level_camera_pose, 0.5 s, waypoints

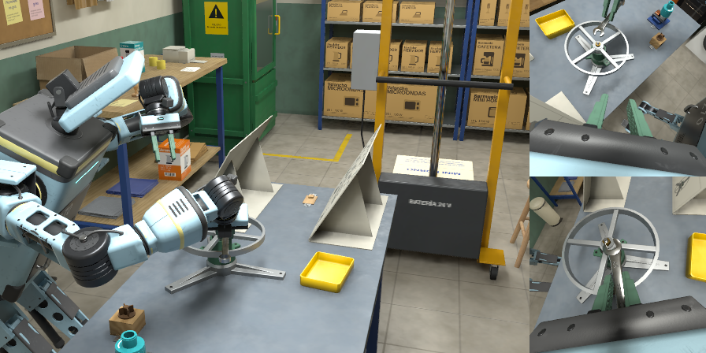R -101 689 1391, -3 77 64, 100 -1 6, 17. L -287 578 1664, 20 82 -54, -94 0 -34, 34. Base. Camera 847, 0 36 93, 100 0 0
R475672598497577564600499506017 L428644666520582446406500466034 B500500500

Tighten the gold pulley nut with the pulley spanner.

R474675598493576564599499511007
